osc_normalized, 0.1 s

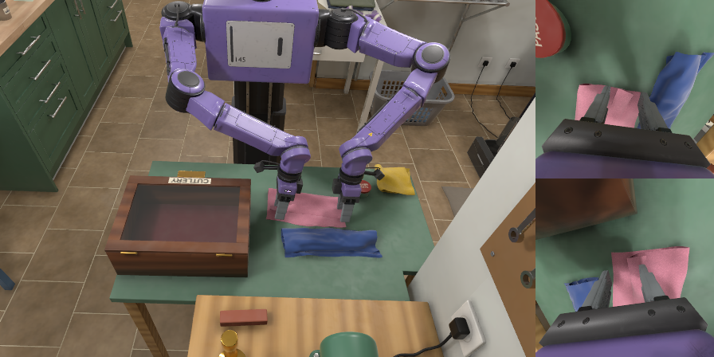R 488 76 24, 20 -14 -97, -98 -1 -20, 49. L 490 273 23, 21 0 -98, 98 1 21, 50. Base. Camera 1200 9 931, -68 2 -73, -1 100 4

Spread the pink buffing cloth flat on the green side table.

[0.000, 0.000, 0.000, 0.000, 0.000, 0.000, -0.05, 0.002, 0.001, -0.001, 0.001, 0.003, 0.001, 0.01, 0.000, 0.000, 0.000]
